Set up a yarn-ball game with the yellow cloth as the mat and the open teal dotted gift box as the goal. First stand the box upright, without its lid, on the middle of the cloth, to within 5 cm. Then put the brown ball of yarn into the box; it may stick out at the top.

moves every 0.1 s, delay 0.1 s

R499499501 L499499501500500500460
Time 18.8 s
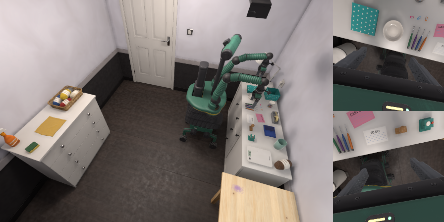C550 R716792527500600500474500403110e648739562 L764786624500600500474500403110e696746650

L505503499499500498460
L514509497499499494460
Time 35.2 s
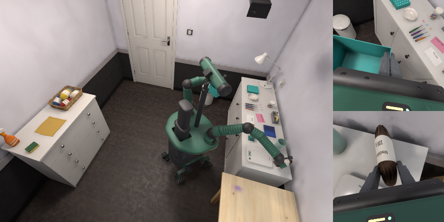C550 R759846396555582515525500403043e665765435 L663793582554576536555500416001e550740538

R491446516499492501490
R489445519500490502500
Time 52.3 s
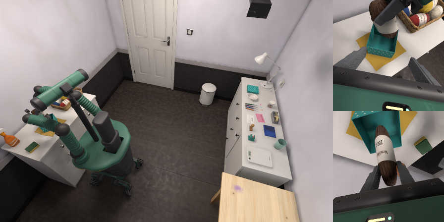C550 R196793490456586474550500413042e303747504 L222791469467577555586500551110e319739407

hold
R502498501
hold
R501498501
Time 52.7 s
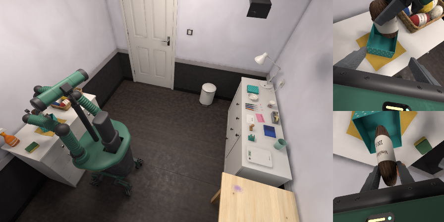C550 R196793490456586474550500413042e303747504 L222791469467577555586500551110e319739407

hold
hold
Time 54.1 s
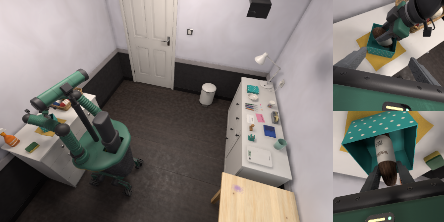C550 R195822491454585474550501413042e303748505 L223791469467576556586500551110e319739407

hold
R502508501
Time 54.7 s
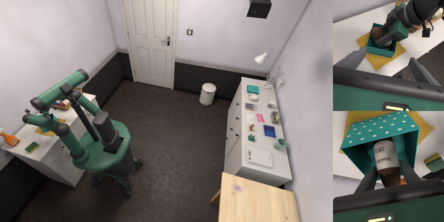C550 R195825491456586474551500414073e302748505 L222791469467577555586500551110e319739407

hold
hold
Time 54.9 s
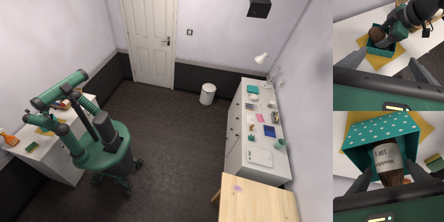C550 R196825492456586474551500414090e302748505 L223791469467577555586500551110e319739407

R501496500
R503488501
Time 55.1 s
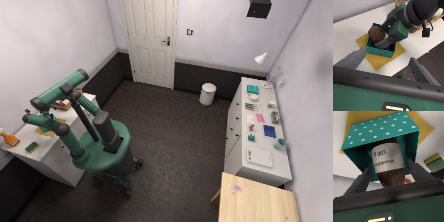C550 R196824491456586474551500414090e302748505 L223791469467577555586500551110e319739407

R506478502
R509466504
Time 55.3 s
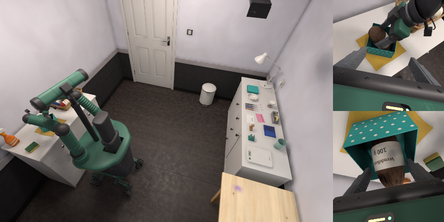C550 R197820492456586474551500414090e304747505 L222791469467577555586500551110e319739407

R513459506500500500520
R518456509
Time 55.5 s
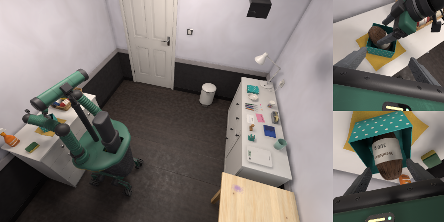C550 R199812493456586474551500414094e307746505 L223791469467577555586500551110e319739407

R523459511500500500500
R530464512
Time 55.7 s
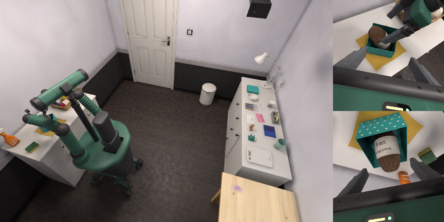C550 R204803496456586474551500414110e312744505 L222791469467577555586500551110e319739407

R535469514
R536474515
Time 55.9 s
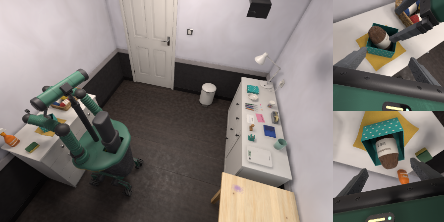C550 R211796499455586474550500414110e318742504 L223791469467577555586500551110e319739407

R534477514
R528482511
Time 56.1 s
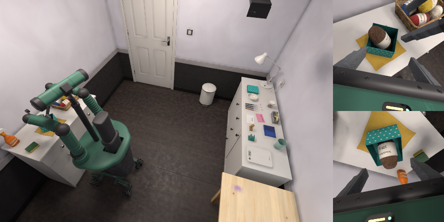C550 R218791502455585474551500414110e324740503 L223791469467577555586500551110e319739407

R520488508
R510494504
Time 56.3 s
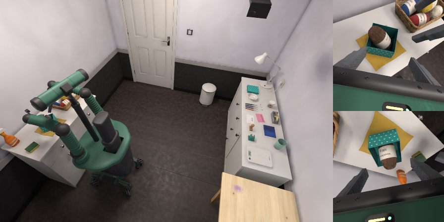C550 R222789504455586474551500414110e328740503 L223791469467577555586500551110e319739407

hold
hold
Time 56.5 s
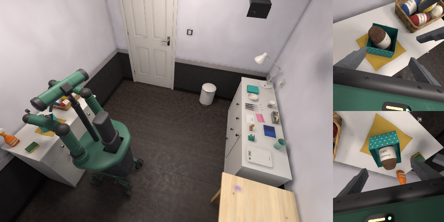C550 R223788505456586474551500414110e328740503 L223791469467577555586500551110e319739407

hold
hold
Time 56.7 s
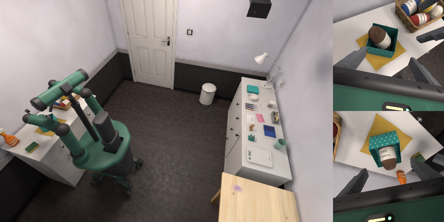C550 R223789505456586474551500414110e328740503 L222791469467577555586500551110e319739407

hold
hold
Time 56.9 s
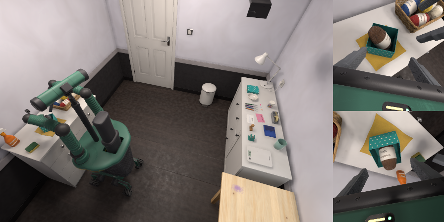C550 R223788504456586474551500414110e328740503 L223791469467577555586500551110e319739407

hold
hold
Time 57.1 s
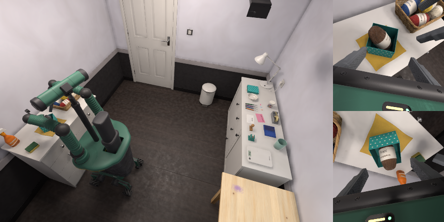C550 R223789504456586474551500414110e328740503 L223791469467577555586500551110e319739407

hold
hold
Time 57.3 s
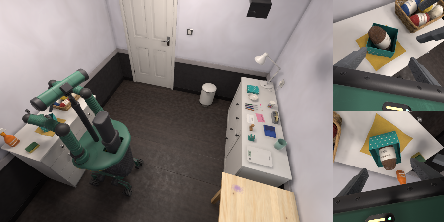C550 R223789504456586474551500414110e328740503 L223791469467577555586500551110e319739407

done
